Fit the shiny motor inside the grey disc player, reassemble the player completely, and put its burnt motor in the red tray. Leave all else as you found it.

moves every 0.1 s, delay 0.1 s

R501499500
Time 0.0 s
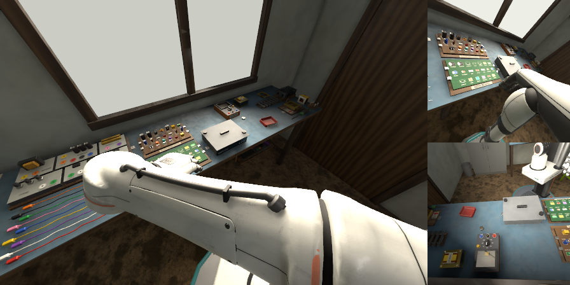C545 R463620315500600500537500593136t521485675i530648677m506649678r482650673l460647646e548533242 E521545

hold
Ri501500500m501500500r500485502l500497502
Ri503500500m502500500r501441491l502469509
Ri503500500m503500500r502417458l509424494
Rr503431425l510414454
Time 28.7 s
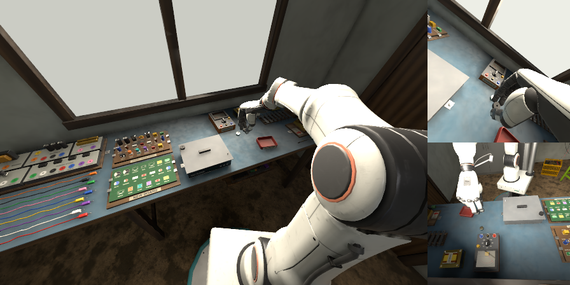C546 R540624398500600499464501593016t522547676i534583678m509585678r486561580l469559572e540533269 E504545

R527518535
R521526528
R514530519
R508530510
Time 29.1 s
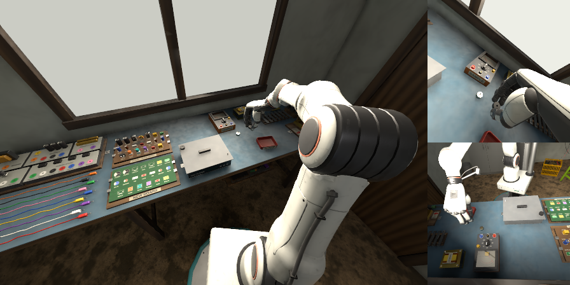C546 R550633412499600498464501593016t522547676i534583678m509585678r486561580l469559572e545538287 E504545

R504527504
R501521501
R500516500
R500509499
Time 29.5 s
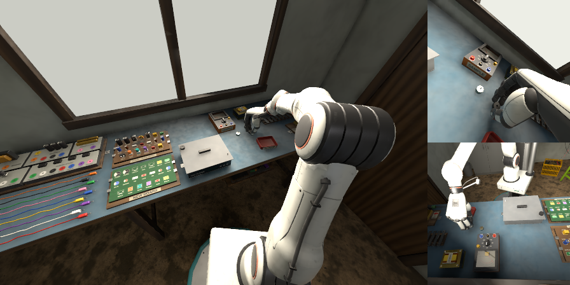C546 R552644415500600499464501593016t522547676i534583678m509585678r486561580l469559572e547541293 E504545

R500503499
hold
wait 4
R500498498
hold
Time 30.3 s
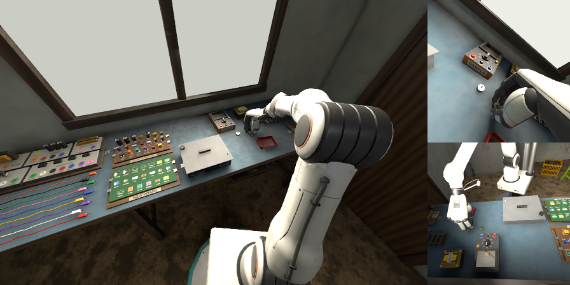C546 R552646415500600500464500593016t522547676i534583678m509585678r486561580l469559572e547541294 E504545

R500499499
hold
hold
R500500499
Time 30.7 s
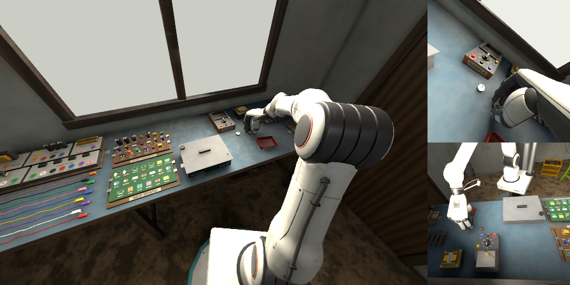C546 R552646415500600500464500593016t522547676i534583678m509585678r486561580l469559572e547541294 E504545

R500501499
R500502500500499500500
R500502500
R500502499
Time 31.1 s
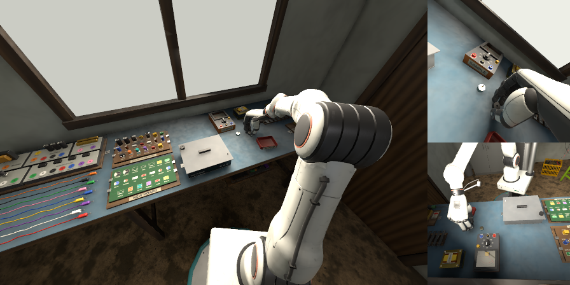C546 R552647415500600500463500593016t522547676i534583678m509585678r486561580l469559572e547541294 E504545

R500501498
R500499499
hold
hold
hold
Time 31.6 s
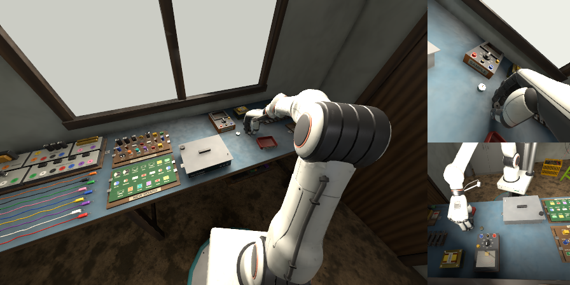C546 R552647415500600500463500593015t522547676i534583678m509585678r486561580l469559572e547541295 E504545

Ri499495499m499494497
hold
Rt500509498i499496499m500495498
Rt500503499i500498499m500498499
R500498499t500499500i500500499m501501501
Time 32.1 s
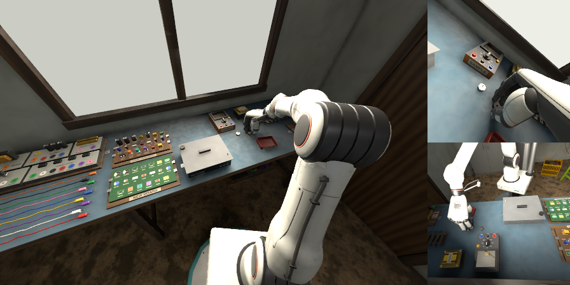C546 R552647415500600500463500593016t522547676i534583678m508584677r486561580l469559572e547541294 E504545

Rt500499500i500501500m500501500
Rt500499500i500502500m500502500
Rt500498500i500503500m500503500
R500498499t500495500i500507500m500506500r500499501l500499501
